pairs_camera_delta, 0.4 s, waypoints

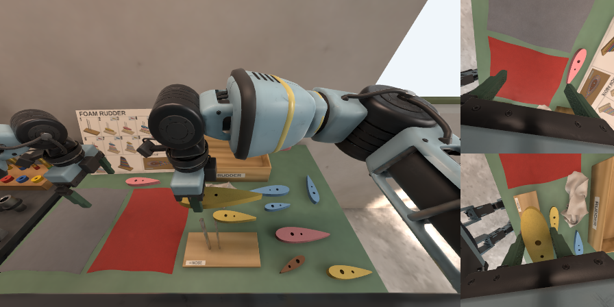R -72 100 359, 0 73 68, -1 -68 73, 47. L -402 99 469, 1 73 69, 0 -69 73, 110. Base. Head 0 43. Camera 588, 0 -73 -68

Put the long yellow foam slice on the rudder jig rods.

R: position x=-2 y=+32 z=-20 rotation rx=+0.1 ry=+0.9 rz=+0.9 grip=-1 | L: position x=+0 y=+0 z=+0 | base forward=+0 left=+0 turn_left=+0.0 | head pan=+0.0 tilt=-0.2
